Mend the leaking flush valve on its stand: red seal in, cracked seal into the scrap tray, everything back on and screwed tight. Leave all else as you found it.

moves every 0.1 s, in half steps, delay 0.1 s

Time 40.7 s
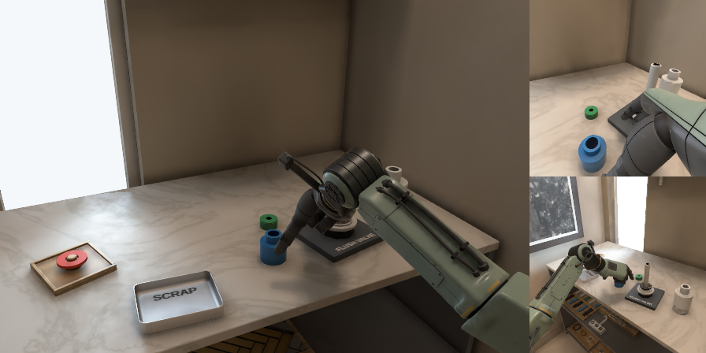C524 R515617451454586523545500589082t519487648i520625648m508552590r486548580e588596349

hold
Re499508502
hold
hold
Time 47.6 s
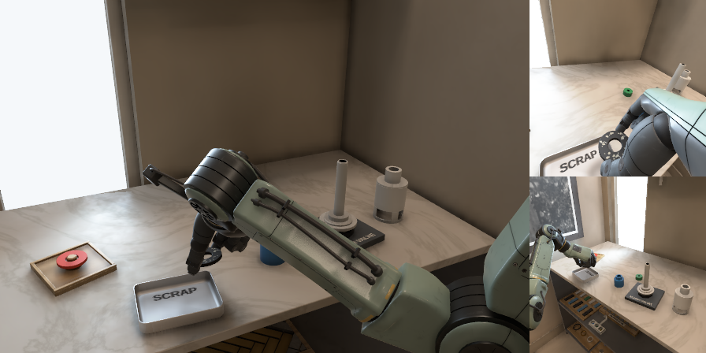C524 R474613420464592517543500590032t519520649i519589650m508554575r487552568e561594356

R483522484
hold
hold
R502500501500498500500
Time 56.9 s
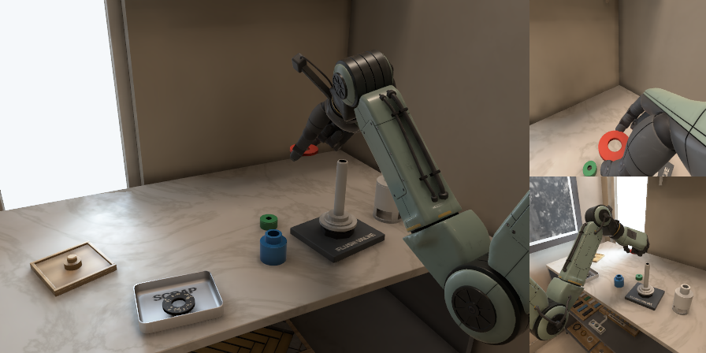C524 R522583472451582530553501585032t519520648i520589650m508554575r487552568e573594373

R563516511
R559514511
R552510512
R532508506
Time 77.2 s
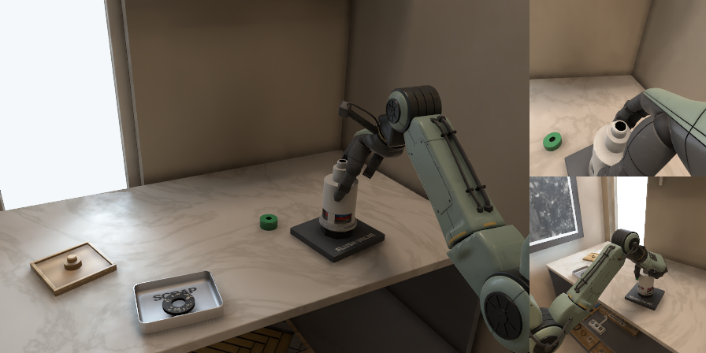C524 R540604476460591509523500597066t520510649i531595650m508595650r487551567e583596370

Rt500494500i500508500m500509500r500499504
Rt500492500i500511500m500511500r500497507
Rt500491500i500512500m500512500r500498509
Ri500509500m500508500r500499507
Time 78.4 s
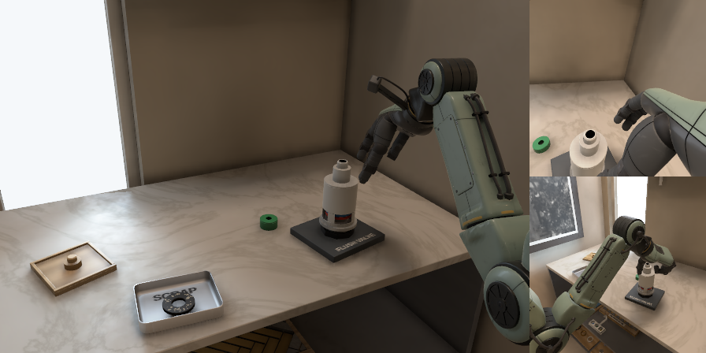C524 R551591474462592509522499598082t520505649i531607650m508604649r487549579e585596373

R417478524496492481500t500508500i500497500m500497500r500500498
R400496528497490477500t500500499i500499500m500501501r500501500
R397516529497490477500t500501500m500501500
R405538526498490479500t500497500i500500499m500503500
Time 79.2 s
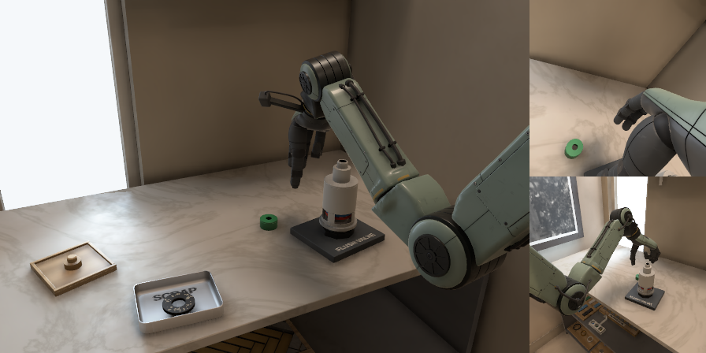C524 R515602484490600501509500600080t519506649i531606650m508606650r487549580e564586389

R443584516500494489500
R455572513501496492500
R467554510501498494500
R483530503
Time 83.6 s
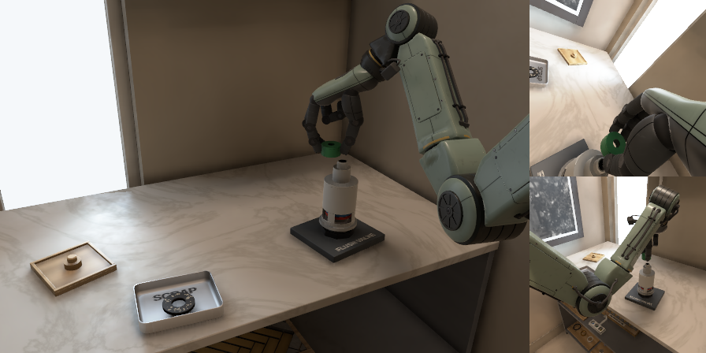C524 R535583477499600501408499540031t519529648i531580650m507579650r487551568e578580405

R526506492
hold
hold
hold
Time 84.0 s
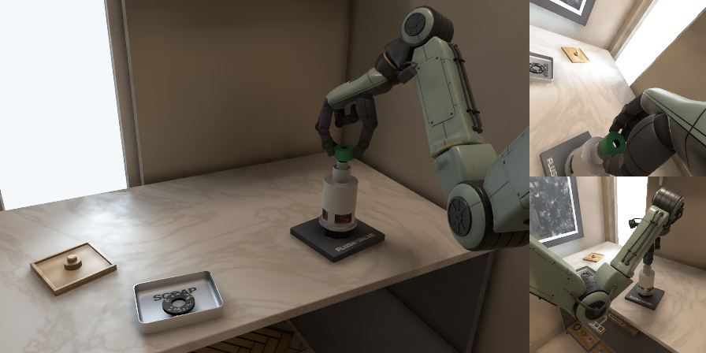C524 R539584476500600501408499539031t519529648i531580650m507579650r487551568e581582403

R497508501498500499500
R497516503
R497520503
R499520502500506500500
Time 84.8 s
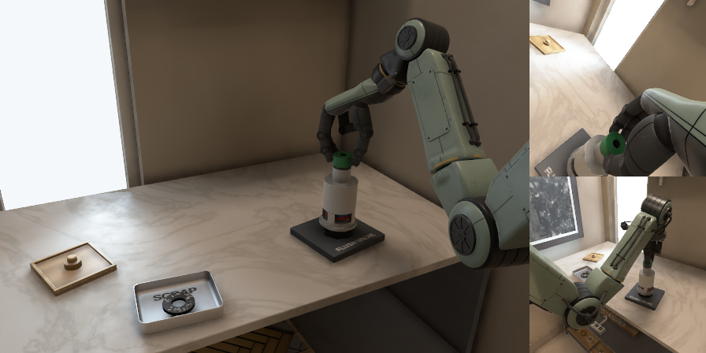C524 R539588476500600499427500569031t519529649i531579650m507578650r487551568e580585397

R497504501501588498500
R497504501501586498500
R497504501501586498500
R497504501501588498500
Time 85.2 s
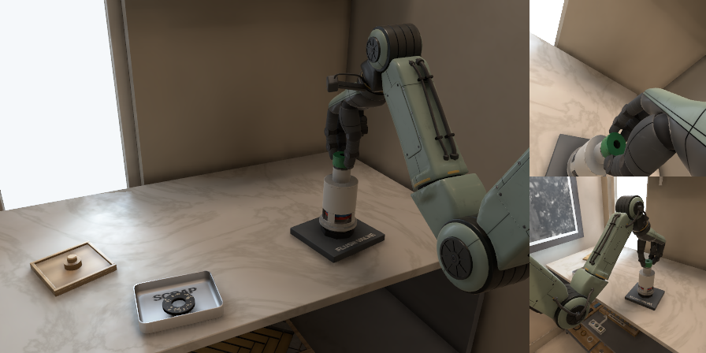C524 R539588476499600499485501599031t517528648i531578650m507578650r487551568e574589389

R497504501501588498500
R497504501501580498500
R497504501499550497500
R497504501499518497500
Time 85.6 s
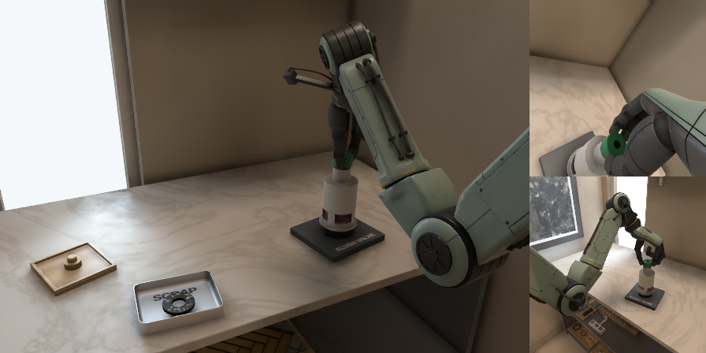C524 R539588476499600500544500590031t516529648i531578650m507579650r487551568e565586390

Rt507526493i498488496m501489496r500501499
hold
Rt505520495i499491497m500491497
R497502501500496500500t501507499i500497499m499497499r500499501
R497502501500492500500t499500500i500500501m499500500
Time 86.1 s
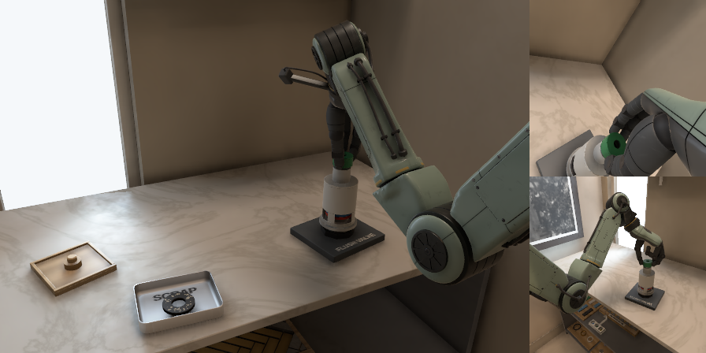C524 R539588476500600500547500588031t517528648i531578650m508579650r487552567e564585391

Rt499500500i500501500
Rt500499500m500501500
Ri500501500
R497502501t500498500i499503500m500503500
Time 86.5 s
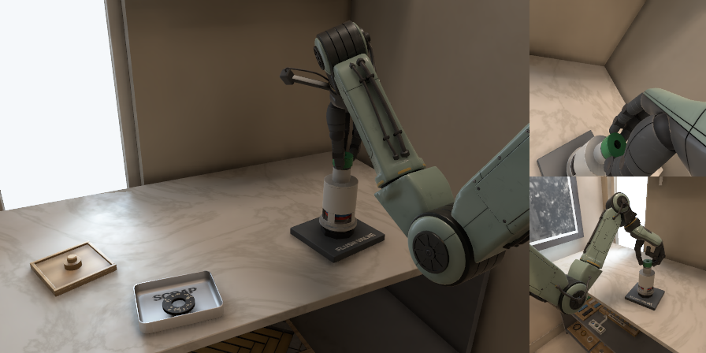C524 R539588476500600500544500590035t516526649i531580650m507580650r487551568e564586390

Rt501494500i499509500m500508500r500499503
R500500500502496501500t502491500i500511500m501513500r500499506
R502504495511478500500t503491500i500511500m501512500r500499506
R502508490522460499500t502493500i500508500m501508500r500499507
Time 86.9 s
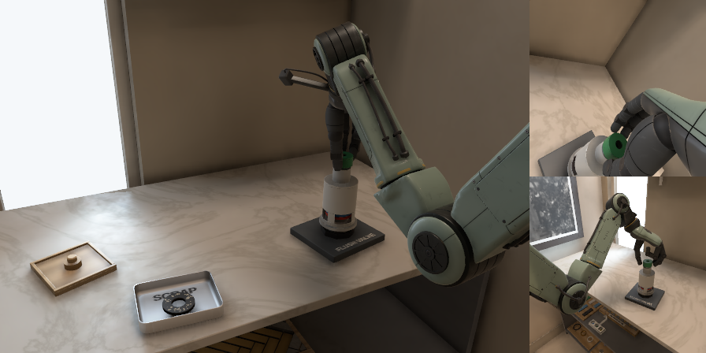C524 R539589476500600501543499590049t517521649i530588650m507589650r487550571e564586390

R504510486527452499500t501497500r500499505
R506508487529448500500r500499504
R505510489529448500500t500501500
R505512489529450500500
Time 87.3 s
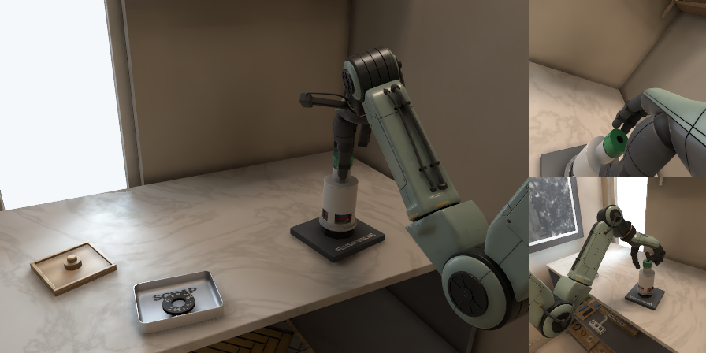C524 R539590475498598519510481598062t519515649i530596650m508597650r487549578e575594376

R508512488529450500500
R511510490527452499500
R529506493517470501500
R546504494
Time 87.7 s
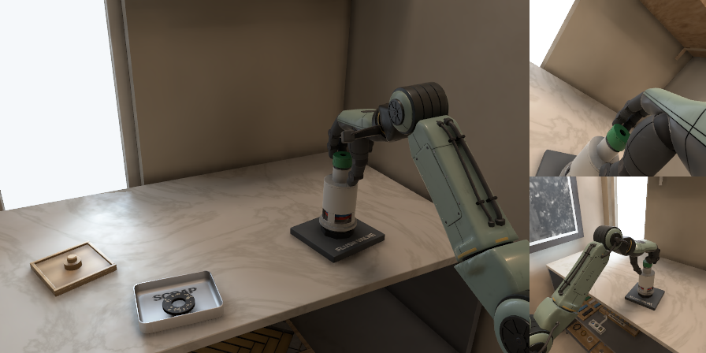C524 R540592473489593536473462588062t519516649i530596650m508597650r487548579e585598360

R549502484
R542500469
R523500453i500492499
R498500446i501491499
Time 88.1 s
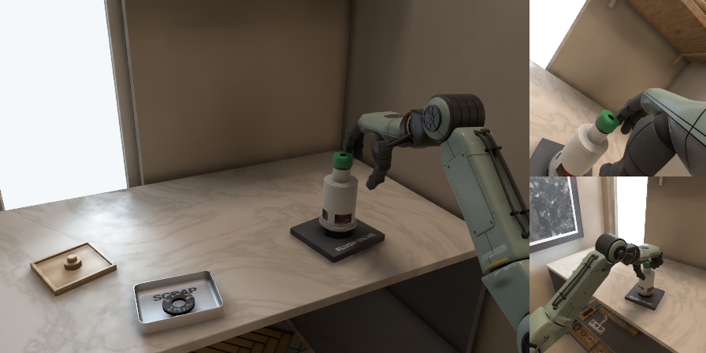C524 R550593470487591538470460586065t519516649i529603650m508597650r487548579e589599354

R471502452i502492499
R450504465
R443504481i503501501
R444502493i501503501
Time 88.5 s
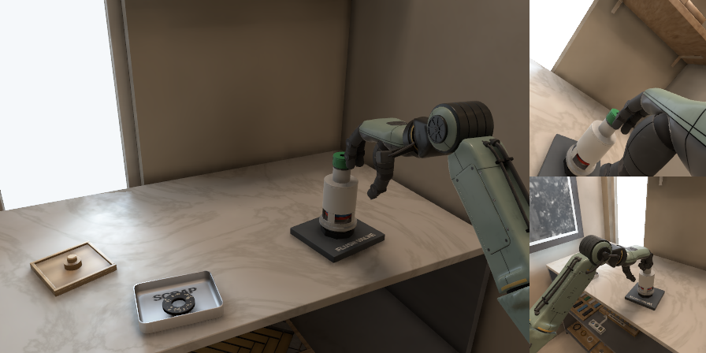C524 R546593461487591539470459586060t519516649i530593649m508596650r487548579e591599346

R446506513i500503501m502506501
R456508535i499502500m502510502
R479508552m501513502
R507506558i500501500m500513502
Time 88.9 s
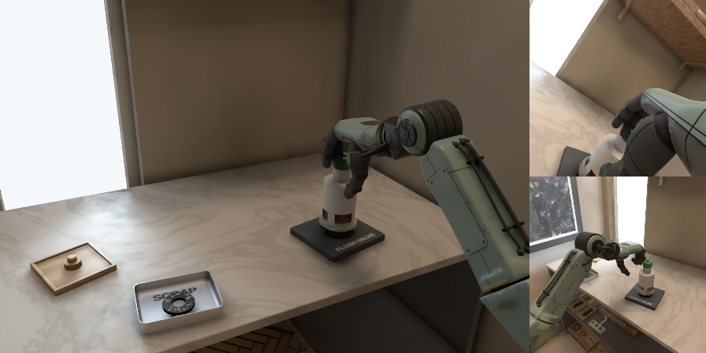C524 R535592461487591539470458586058t519516649i531596650m509589648r487548579e589599350

R532502545m499509501
R548500530
R551500518m499499500
R551500509m499496500
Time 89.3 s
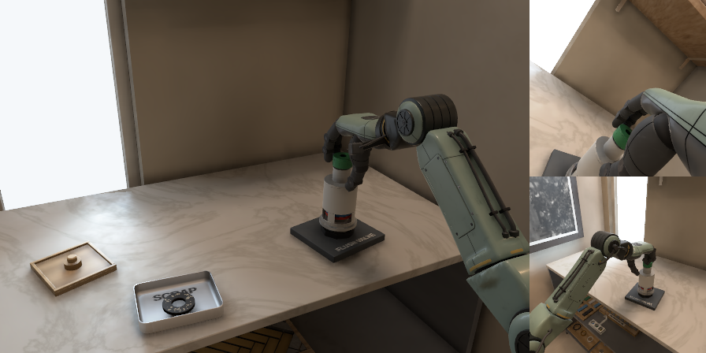C524 R540593471486592538469460586065t519516649i531597650m509603651r487548579e587599357

R550500492m499494499
R543498471i498493499
R523498453i499491500
R498500446i500490499
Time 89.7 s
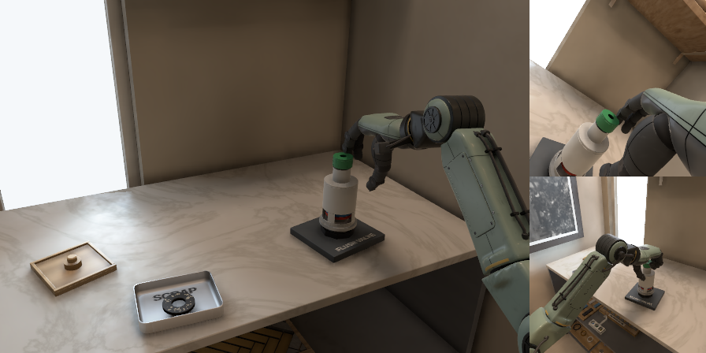C524 R550593471487592538470460586065t519516649i530603650m508598650r487548579e589599353

R471500452i501493500
R450502465i502496500
R444504479i502501500
R445502491i501503500
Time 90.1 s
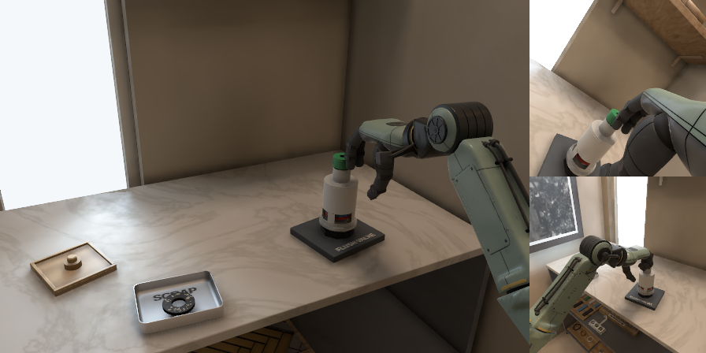C524 R546593461487591539470459586060t519516649i530592650m507597649r487548579e591599346

R446506513i500504500m502505502
R453508536m502508502
R479510552m502513503
R507508558m501513503
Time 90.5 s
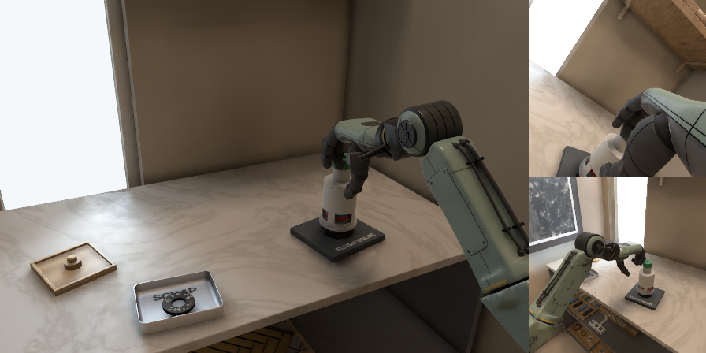C524 R535593461487591539470458586057t519516649i530596650m509589648r487548579e589599350

R532502545m499509502
R548498530
R551498518m499500500
R551500509m499496499
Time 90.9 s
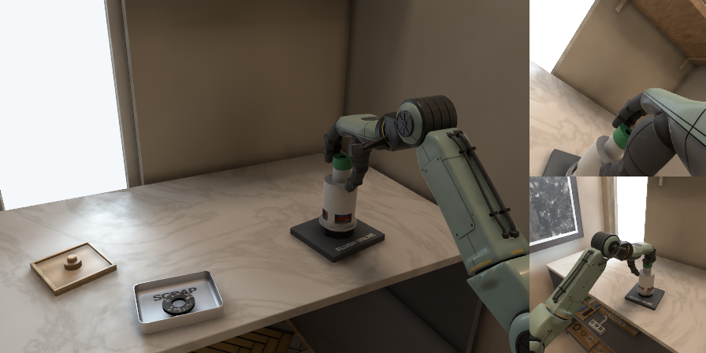C524 R540594471486592538469460586065t519516649i531597650m509603651r487548579e587599357

R550500492i499496500m499494499
R546500470i499493500
R528500451i500492500
R504498441i501491500
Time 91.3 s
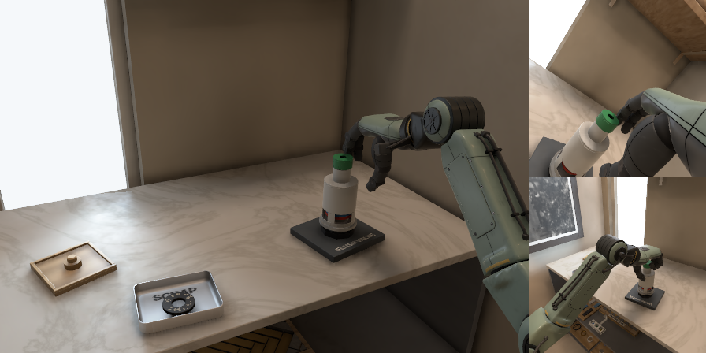C524 R550594471487592538470460586065t519516649i530602650m508598650r487548579e589599353

R474500445i501494500
R452502459i501498500
R440502478i500502500
R437500494i500503500
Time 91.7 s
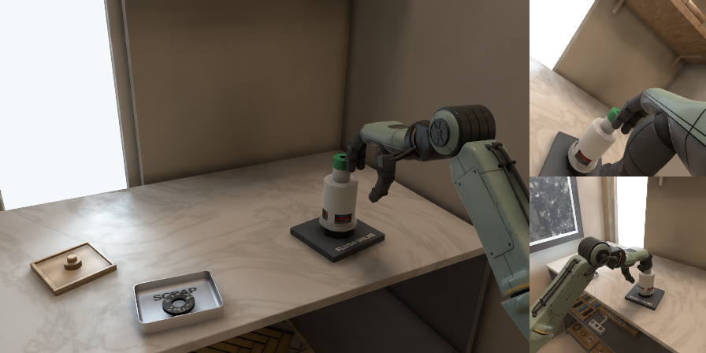C524 R546594459487591538470459586060t519516649i531593650m508597650r487548579e592599344

R446502518i500503500
R459504543m501505500
R484506556m501507501
R510504557m500508501
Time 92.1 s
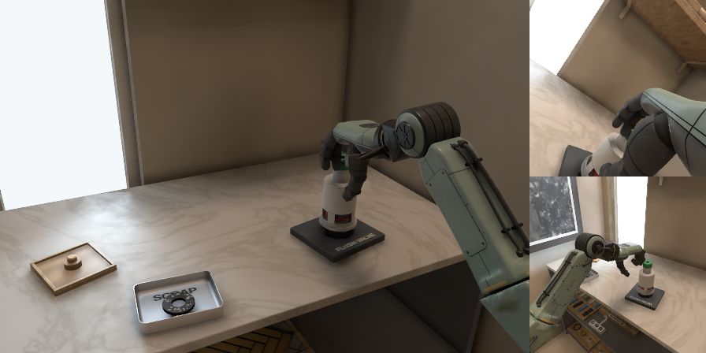C524 R535593461487591539470459586059t519516649i531596650m509591649r487548579e589599350

R534502546m499507501
R545500531498498499500
R530494520491480491500m498499500
R508490517482458486500m499497500
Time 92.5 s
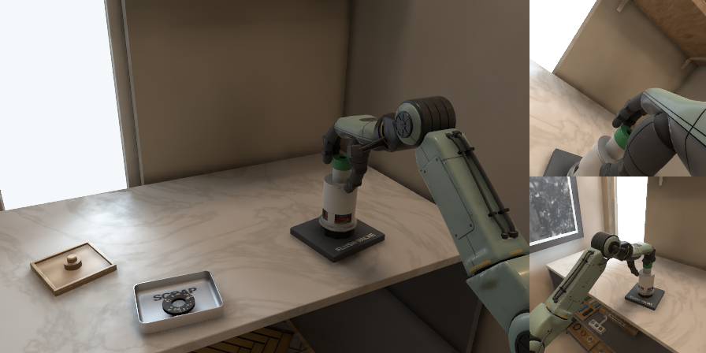C524 R539594471487592537468460586064t519516649i531596650m509602650r487548579e587599357

R499490517480448482500m500496500
R498488514480448482500
R499486513480448482500
R497486512478446481500
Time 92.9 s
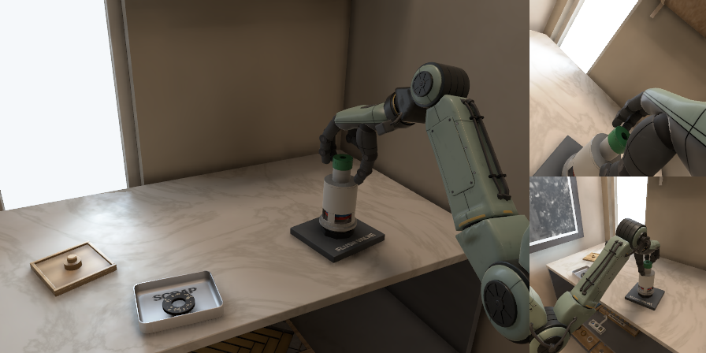C524 R540593474489597520436478573062t519516649i531597650m508598650r487548579e584595376

R496488514478446481500
R496490514480450482500
R497492507487470490500
R499494502495490498500
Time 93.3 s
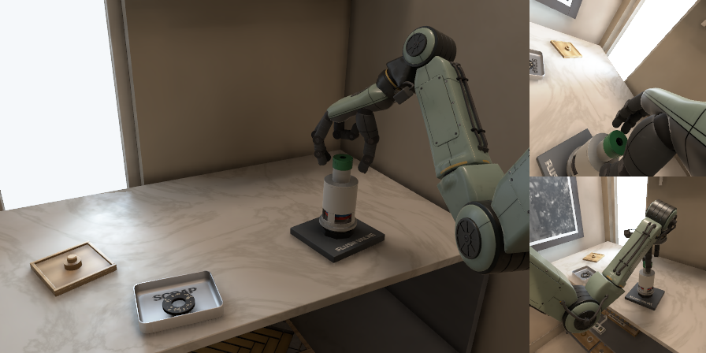C524 R540591476499600502410498543062t519516649i531597650m508597650r487548579e582585398

R501498498
hold
hold
hold
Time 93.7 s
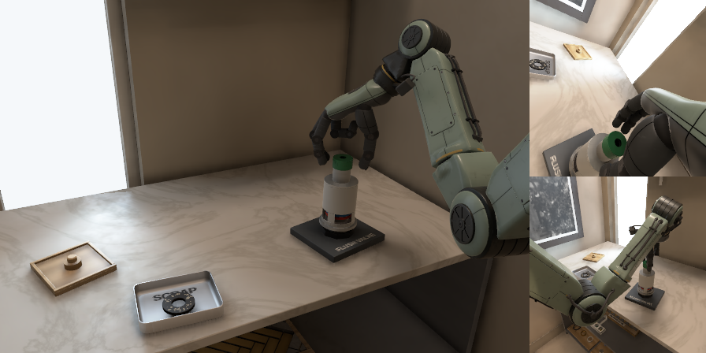C524 R539590476500600500408500539062t519516649i531597650m508597650r487548579e581583401

hold
R500502500
R499502502
hold
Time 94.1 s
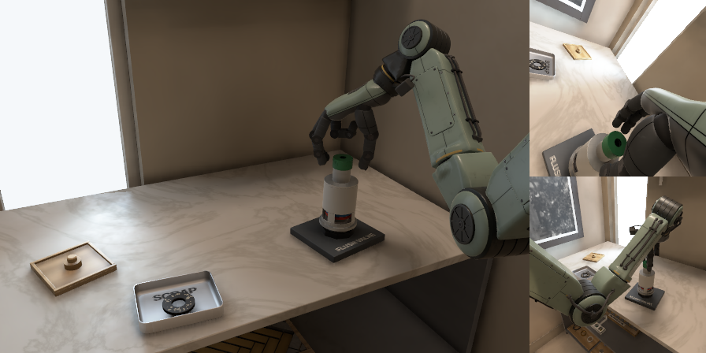C524 R539590476500600500408500539062t519516649i531597650m508597650r487548579e581584401

hold
hold
R501498498501504498500t500503500i500497500m500496500
R501498498501506498500t500507500i500493500m500493500
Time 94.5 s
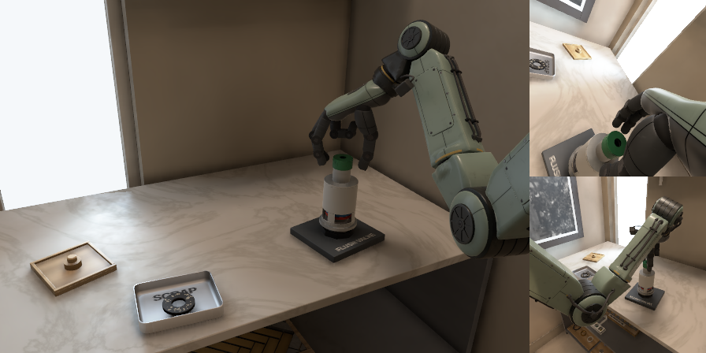C524 R539590476500600500408500540062t519516649i531597650m508597650r487548579e581583401

R499500497500504500500t500510500i500490500m500490500
Rt500511500i500489500m500489500
Rt500510500i500489500m500489500
Rt500510500i500490500m500494500
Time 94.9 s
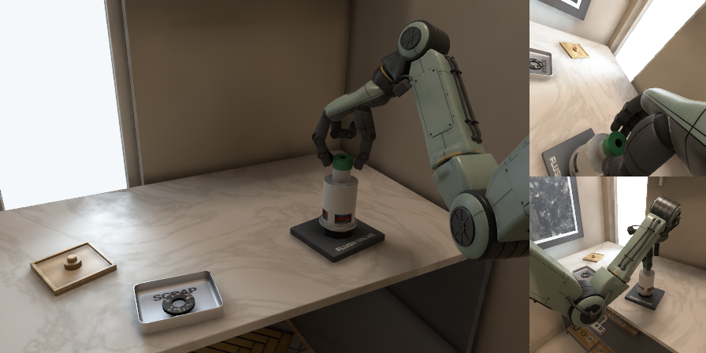C524 R539590476500600500409500542039t519527649i531585650m508585650r487548579e581584400

Rt500498500i500499500m500499500
R502500501500504500500t501511497i499495498m500493497r500500499
R502500501500516500500t503525492i498489496m499487494r500500497
R500500500502530501500t504535488i498483495m499482493r500500496
